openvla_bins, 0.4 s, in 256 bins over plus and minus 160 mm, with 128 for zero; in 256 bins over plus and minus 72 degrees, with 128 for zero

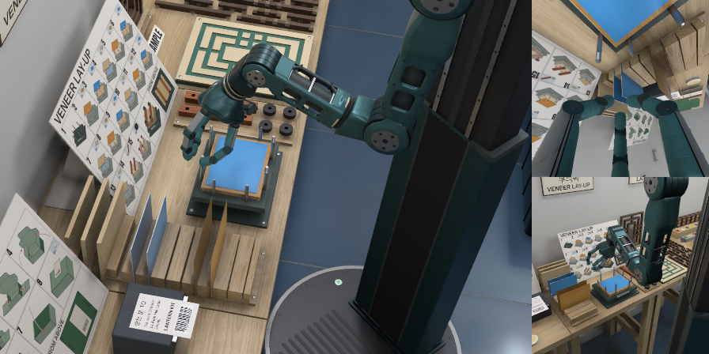R -140 -46 1770, -48 83 27, 30 44 -85, 23, tips 0 -20 153, 17 10 152, -17 10 153. Base. Camera 1487, 7 -66 -75

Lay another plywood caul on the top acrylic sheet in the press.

71 152 98 168 96 91 39 128 128 128 128 128 128 128 128 128 128 128 128
